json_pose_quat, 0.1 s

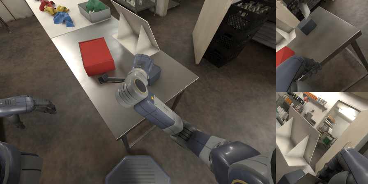R 493 -8 222, 52 -11 -85, 83 -17 53, 0, tips 15 39 124, 22 49 125, 4 51 126, -12 47 121, -27 49 110. L 292 396 148, 0 -1 -100, -57 82 -1, 96, tips 15 11 123, 21 -104 124, 4 -104 126, -12 -104 122, -28 -103 103. Base. Head 0 55. Camera 103 2 605, 57 0 -82, 0 -100 0
{"right": {"position": [0.493, -0.008, 0.222], "rotation": [0.215, 0.745, 0.608, 0.174], "gripper": 0.000, "thumb": [0.015, 0.039, 0.124], "index": [0.022, 0.049, 0.125], "middle": [0.004, 0.051, 0.126], "ring": [-0.012, 0.047, 0.121], "little": [-0.027, 0.049, 0.110]}, "left": {"position": [0.292, 0.396, 0.148], "rotation": [0.000, 0.301, -0.953, 0.003], "gripper": 0.096, "thumb": [0.015, 0.011, 0.123], "index": [0.021, -0.104, 0.124], "middle": [0.004, -0.104, 0.126], "ring": [-0.012, -0.104, 0.122], "little": [-0.028, -0.103, 0.103]}, "base": [0.000, 0.000, 0.000], "head": [0.001, 0.961]}

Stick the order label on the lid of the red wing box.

{"right": {"position": [0.494, -0.008, 0.221], "rotation": [0.214, 0.745, 0.607, 0.174], "thumb": [0.015, 0.053, 0.119], "index": [0.020, 0.042, 0.122], "middle": [0.004, 0.047, 0.123]}, "left": {"position": [0.292, 0.396, 0.149], "thumb": [0.015, 0.010, 0.124], "index": [0.021, -0.105, 0.125], "middle": [0.004, -0.104, 0.125], "ring": [-0.012, -0.105, 0.122], "little": [-0.028, -0.104, 0.103]}, "base": [-0.021, 0.056, -0.090]}
